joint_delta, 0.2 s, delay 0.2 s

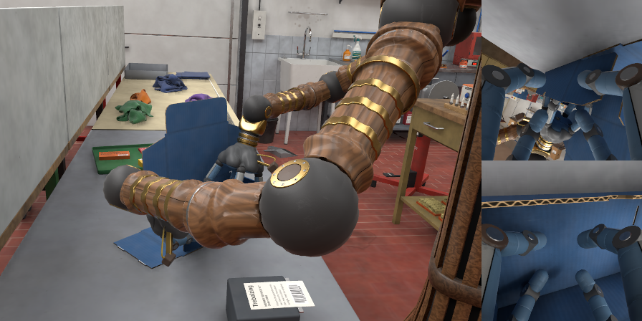R joints 33 59 -104 112 55 -69 51, 523 96 31, 7 35 -93, 83 50 25, 63, tips 0 -41 178, 41 0 179, 0 42 179, -41 -1 179. L joints 93 65 -113 106 117 -69 -111, 464 299 83, -6 -83 -56, 37 50 -78, 64, tips 0 42 179, 42 0 179, 0 -42 179, -42 0 179. Torso joints 380. Base. Camera -51 1076 558, 46 -83 -33, -86 -50 6

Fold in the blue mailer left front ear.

R508491489493487516493510t500489504i500500500m500500500r482499504 L442489511497489538541501t500500500i500500500m500500500r501500500 B500500500
